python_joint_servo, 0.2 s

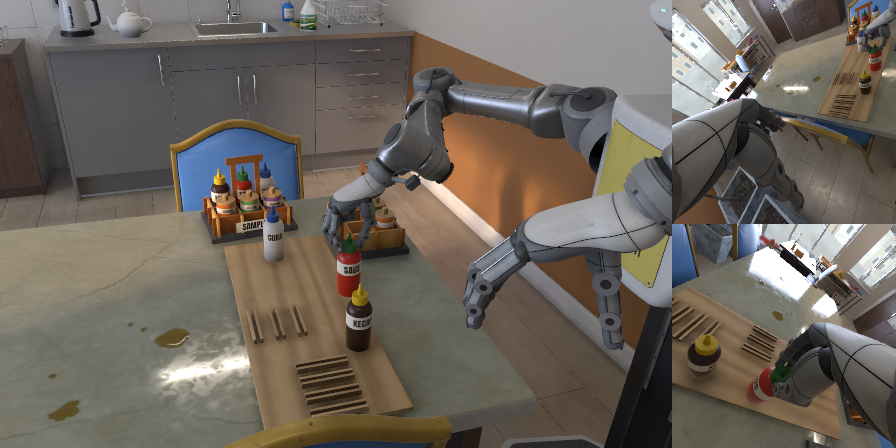R joints 63 68 -73 136 41 -77 86, 572 -196 171, 0 0 -100, 100 5 0, 22, tips 15 32 134, 26 70 136, 7 69 135, -11 45 62. L joints 21 86 27 130 103 -93 25, 453 400 428, 0 0 -100, -91 42 0, 104, tips 9 10 133, 25 -112 135, 7 -113 135, -11 -113 131. Torso joints 674. Base. Camera 694 829 763, -8 -88 -47, -100 8 1
right.servo_j([1.106, 1.187, -1.270, 2.372, 0.713, -1.340, 1.493])
right.gripper.move(0.022)
right.move_thumb(0.015, 0.032, 0.134)
right.move_index(0.026, 0.070, 0.136)
right.move_middle(0.007, 0.069, 0.135)
right.move_ring(-0.011, 0.045, 0.062)
left.servo_j([0.363, 1.503, 0.464, 2.266, 1.805, -1.619, 0.443])
left.gripper.move(0.104)
left.move_thumb(0.009, 0.010, 0.133)
left.move_index(0.025, -0.112, 0.135)
left.move_middle(0.007, -0.113, 0.135)
left.move_ring(-0.011, -0.113, 0.131)
torso.move(0.674)
base.move(0.000, 0.000, 0.000)

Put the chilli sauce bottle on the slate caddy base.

right.servo_j([1.083, 1.342, -1.244, 2.379, 0.796, -1.119, 1.256])
right.gripper.move(0.007)
right.move_thumb(0.016, 0.050, 0.128)
right.move_index(0.024, 0.059, 0.132)
right.move_middle(0.007, 0.060, 0.131)
right.move_ring(-0.011, 0.045, 0.061)
left.servo_j([0.367, 1.507, 0.462, 2.263, 1.807, -1.620, 0.443])
torso.move(0.673)
